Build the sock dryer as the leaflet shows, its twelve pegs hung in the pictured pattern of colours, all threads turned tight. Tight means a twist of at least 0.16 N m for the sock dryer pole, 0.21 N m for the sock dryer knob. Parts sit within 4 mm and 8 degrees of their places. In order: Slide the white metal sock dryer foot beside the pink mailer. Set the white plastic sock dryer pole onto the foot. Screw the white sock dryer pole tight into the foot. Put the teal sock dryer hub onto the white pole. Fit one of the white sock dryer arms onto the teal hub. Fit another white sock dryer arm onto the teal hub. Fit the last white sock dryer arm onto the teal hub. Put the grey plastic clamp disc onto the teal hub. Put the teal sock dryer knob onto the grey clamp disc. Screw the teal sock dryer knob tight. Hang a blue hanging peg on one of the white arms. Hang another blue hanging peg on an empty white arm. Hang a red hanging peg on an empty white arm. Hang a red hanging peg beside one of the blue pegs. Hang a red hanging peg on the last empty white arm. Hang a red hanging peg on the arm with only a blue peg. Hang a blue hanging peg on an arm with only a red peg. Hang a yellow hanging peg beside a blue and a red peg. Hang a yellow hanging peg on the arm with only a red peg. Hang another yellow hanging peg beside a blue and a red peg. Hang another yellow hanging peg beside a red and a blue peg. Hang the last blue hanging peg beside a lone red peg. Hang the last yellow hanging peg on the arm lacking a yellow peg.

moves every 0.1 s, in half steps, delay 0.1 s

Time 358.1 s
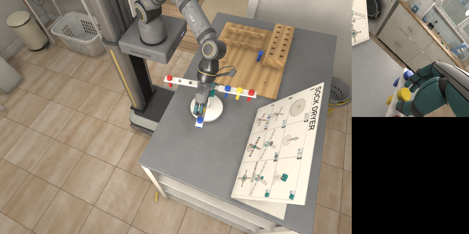C560 R512670356501600498454499411030t512518604i518561605m503561605e485606449

R542454548500494500500
R567470579500490500500
R583486598502488500500
R587494605502488502500
R588498607502488502500
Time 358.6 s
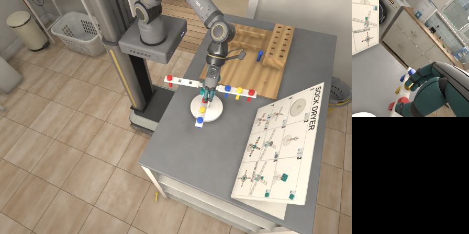C560 R522663369501600498459499409034t512516604i518562605m503563605e485601456

R588500607502488500500
R588502607502488500500
R588504607502488500500
R588508607500488500500
R589514605500488500500
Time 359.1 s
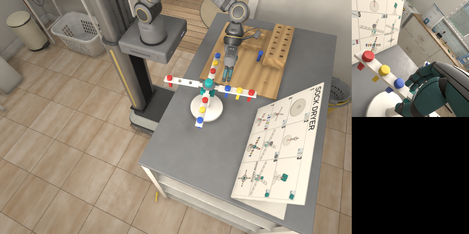C560 R541664391501600499467499406034t512516604i518562605m503563605e488598466

R589520605502488500500
R587528603502488500500
R585534602502488500500
R583542602502488500500
R581548600502490500500e543530516
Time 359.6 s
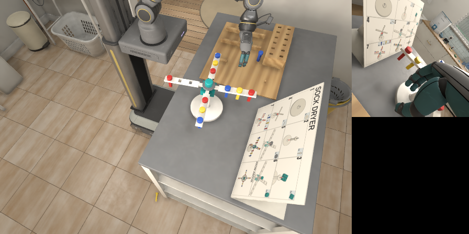C560 R559669413501600499475500403034t512516604i518562605m503563605e493600472

R583552598500490500500
R581556596500488500500
R581556596500488500500
R579556598502488500500
R579554596502490500500
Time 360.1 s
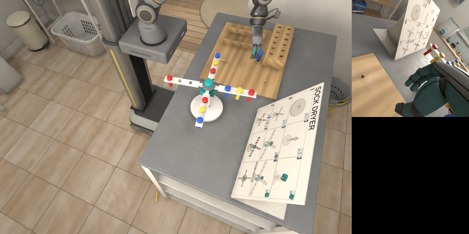C560 R575680434500600500482500402034t512516604i518562605m503563605e503607476

R579554596502488500500
R570552585500490498500
R554548565500492498500
R532538539
R516522518
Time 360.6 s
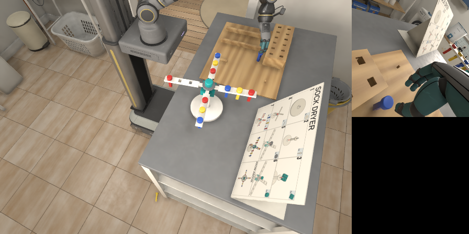C560 R590690451500600500489500401034t512516604i518562605m503563605e514621482

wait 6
R498498498
hold
hold
hold
R498514500
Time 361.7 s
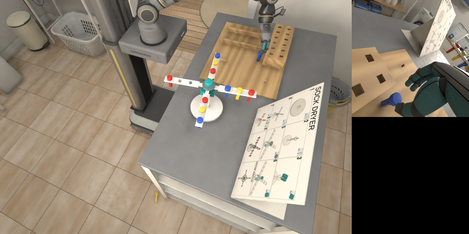C560 R591692453500600500490500401034t512516604i518562605m503563605e515624483

R498530500t500503500i500497500m500498500
R498542500t500506500i500492500m500492500
R498540500i500495500m500490500
R498528500t500505500i500495500m500495500
Rt500504500i500496500m500496500
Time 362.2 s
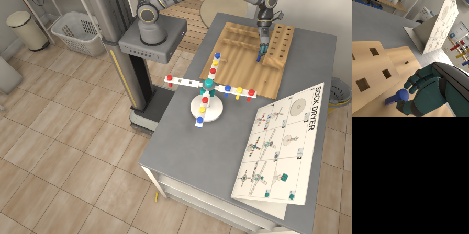C560 R591699453500600500490500401022t512521604i518556605m503555605e516626483

Rt500504500
Rt501500500i499499500m501500500
Rt501504499i499497499m500500499
Rt501508498i499494498m500499499
R496486496500498500500t501510497m500498499
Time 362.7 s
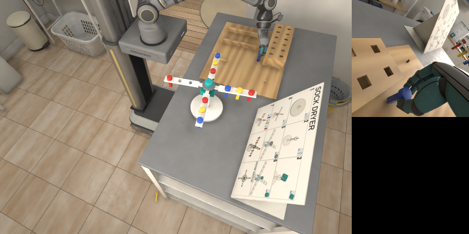C560 R591700453500600500490500401018t513523604i518555606m504553605e517627483

R493462493i500493498m500497500
R474440479500494500500
R447428461500488500500i500492498
R421424444500484500500m500498499
R406424435502480500500
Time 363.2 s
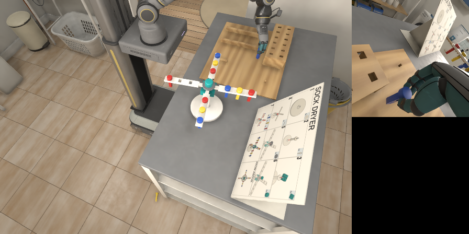C560 R586691449500600500494500400016t513524604i518554605m504552605e513619482

R400424432502480502500
R400424430502480502500
R400424430500480502500
R400424430500480502500
R400426430500480500500
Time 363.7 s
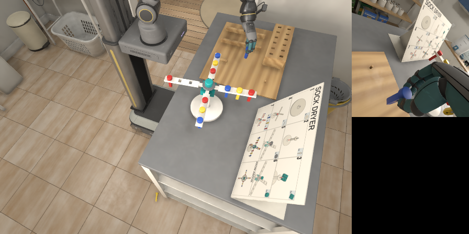C560 R566675435500600501509501400016t512524604i518554605m504552604e493598479

R400426430500480500500
R400426430500480500500
R400426430500478502500
R400430428500478502500
R398434426500478502500
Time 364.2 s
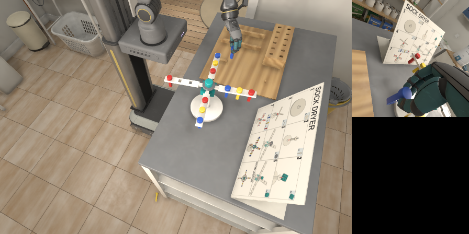C560 R545660421501600501524500403016t512524604i518554605m504552604e471589479

R395444426500478502500
R391456423500478502500
R387474421500476500500
R387490419500476500500
R387504419500476500500
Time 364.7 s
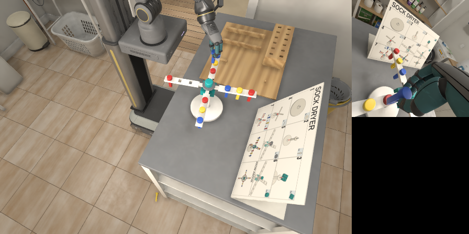C560 R523650406500600501539501408016t512524604i518554605m504552604e457587482

R389516421500476502500
R404524431500480502500
R428534449500484502500
R459530468
R481522484
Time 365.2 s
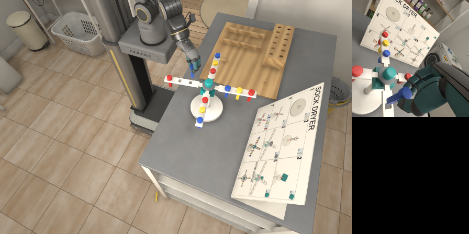C560 R503654392500600501552501415016t512524604i518554605m504552604e454587480

hold
Rt500505499i499495498
R500500500
hold
R500500500498498500500i500495499m500499500
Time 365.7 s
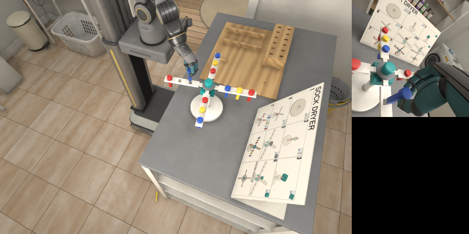C560 R502656390500600501553501415017t512523604i517554605m504552604e455587479

R500506498498496498500
R500514496496494496500
R500524496
R500532498
R502544500
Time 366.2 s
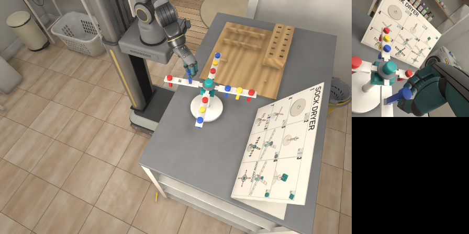C560 R502659390501600499555499417017t512523604i518554605m503552605e456587479

R502554498t500505499i500496499
R502560498t500502500i500499500m500499500
R500558498t500499500i500501500m500501500
R500540500t500499500i500501500m500502500
Rt500498500i500502500m500503500
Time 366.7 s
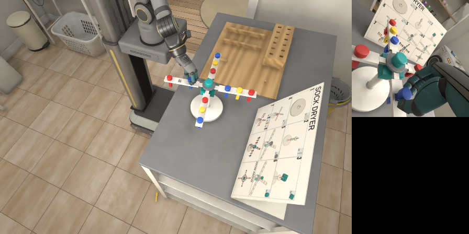C560 R502670390502600499555499417019t512522604i518555606m503552605e460588476

Rt500497500i500503500m500503500
Rt500496500i500505500m500506500
Rt501497500
Rm500504500
Rm500502500
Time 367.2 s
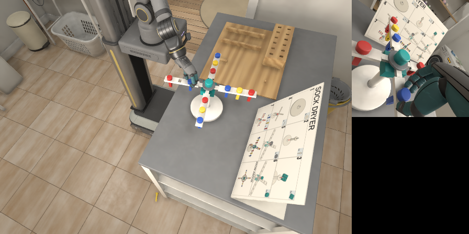C560 R502671390502600499555499417028t512519604i518560606m503559605e461588476

hold
R502502500
hold
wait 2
R500472498
R494444497
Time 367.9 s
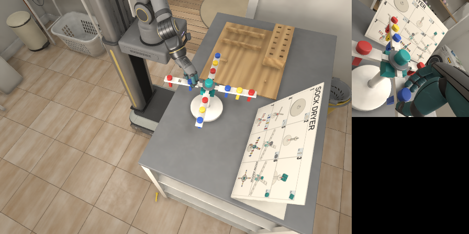C560 R502671390502600499555499417029t512518604i518561606m503560605e461588476

R467418493505500507500
R435412486509500511500
R402420479514502517500
R384434475516502522500
R372450474520502524500
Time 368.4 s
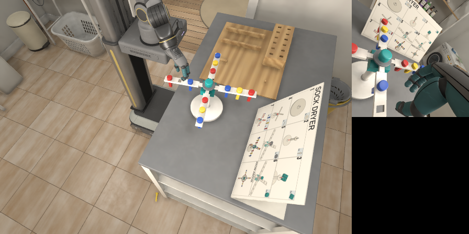C560 R491656388496600504555506417030t512518604i518561606m503560605e455587479

R366464473520502526500
R362478471522502526500
R360486471519502528500
R362494471519502528500
R362498471519502528500
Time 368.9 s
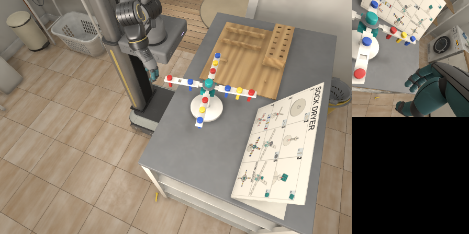C560 R462650383478596518551527418030t512518604i518561606m503560605e460588473

R362500471520502526500
R360502471520502526500
R362504473520502526500
R368508473518502526500
R399524480514502521500
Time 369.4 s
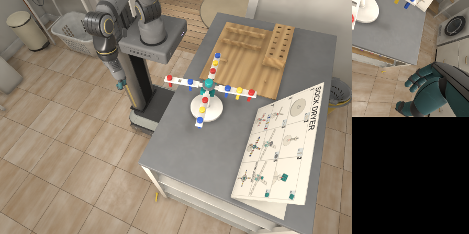C560 R433649377462587531543547423030t512518604i518561606m503560605e466595456

R433538486509500515500
R467536493505500509500
hold
hold
hold
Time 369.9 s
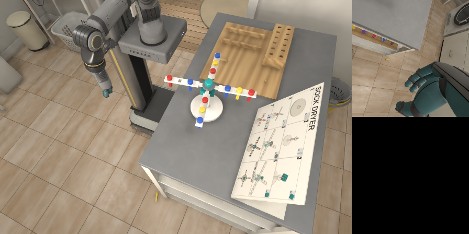C560 R421655375455581537538555426030t512518604i518561606m503560605e464600446

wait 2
Rt500497501i499504501m500497499
Rt500488502i498513502m500486489
Rt500479501i496522500m501478474
Rt501476498i496523497m502480466
Rt501482497m501490473
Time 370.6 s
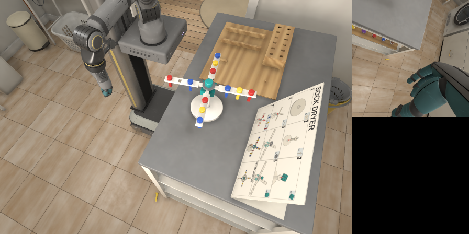C560 R421655375455581536538555425044t512503606i515578607m504542587e464600446

Rm501499484
Ri499503499m500500492
hold
Rm500499497
B499497500
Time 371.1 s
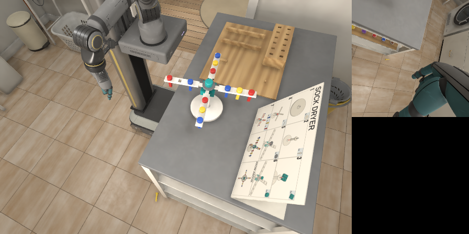C560 R421655375455581536538555425060t513490603i513589604m505537564e464600446

Rm500500499 B496487500
B492472500
B488458500
R497502494 B485448500
B484442500
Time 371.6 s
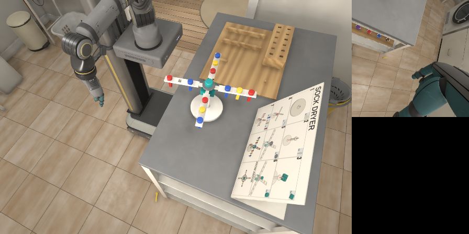C560 R413655365455581536538555425061t513489603i513589604m505536562e458600438

B483441500
B484443500
B486449500
B489459500
B492473500
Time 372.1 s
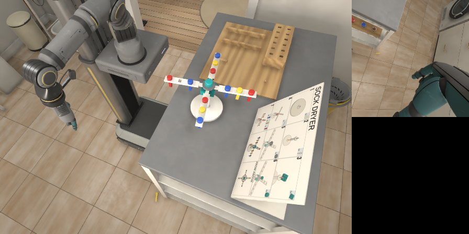C560 R394655342455581537538555426061t513489603i513589604m505536562e439600415

hold
hold
hold
hold
hold
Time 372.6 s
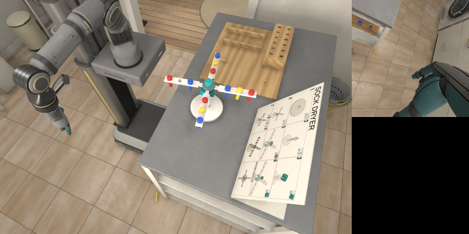C560 R391655339455581536538554425061t513489603i513589604m505536562e434600410

hold
hold
hold
R502504500
R502512500e500512500
R502522500e500524500
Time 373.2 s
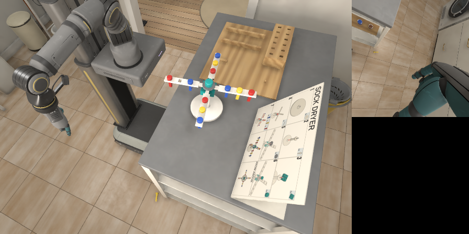C560 R391655339455581536538555425061t513489603i513589604m505536562e434600410

R502534500e500538500
R500542500e500546500
R500552500e500552500
R500562500e500556498
R502566500e500556498
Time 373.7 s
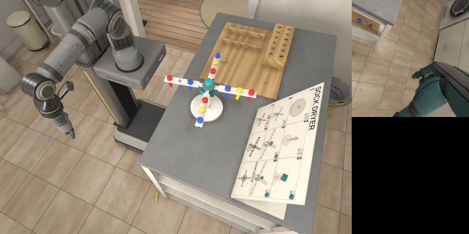C560 R391664339455581536538555425061t513489603i513589604m505536562e434607410

R502562498e500556500
R502556498e500554500
R502554500e500554500
R502554500e500554500
R502552500e500554500
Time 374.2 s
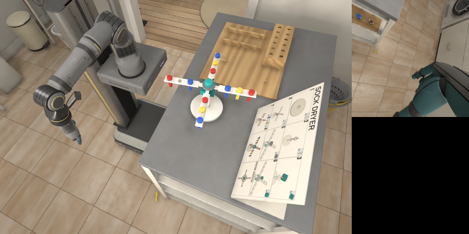C560 R391676339455581536538555425061t513489603i513589604m505536562e434619410

R500554500e500554500
R500552500e500554500
R502554500e500554500
R502552500e500554500
R502552500e500554500
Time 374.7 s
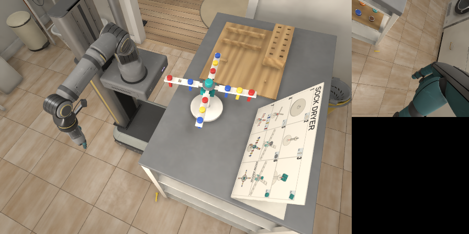C560 R391687339455581536538555425061t513489603i513589604m505536562e434630410

R502554500e500554500
R502552500e500554500
R502554500e500554500
R500552500e500554500
R500554500e500554500
